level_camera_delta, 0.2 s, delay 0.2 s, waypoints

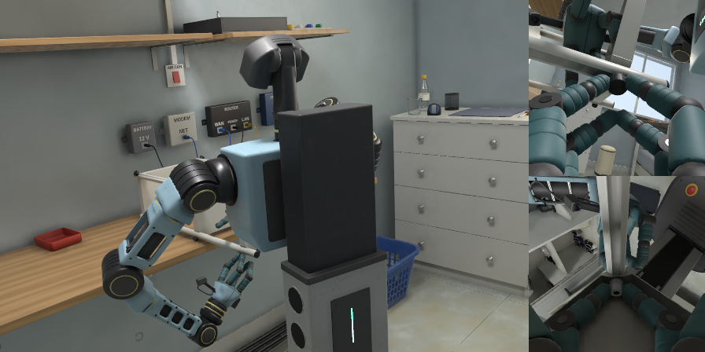R -101 510 1347, -19 68 -71, 54 68 51, 112, tips 19 -92 115, 19 92 115, -19 12 132, -19 -13 132. L -100 556 1311, 56 -65 50, 49 -22 -84, 11, tips 19 14 130, 19 -13 130, -19 -6 127, -19 5 127. Base. Camera 1346, -2 23 97, 100 8 0

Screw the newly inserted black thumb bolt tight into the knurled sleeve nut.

R500500501501500500500t500500500i500499501m500488496r500512496 L485498512564410563489t500486495i500521490m500512494r500488494 B500499500
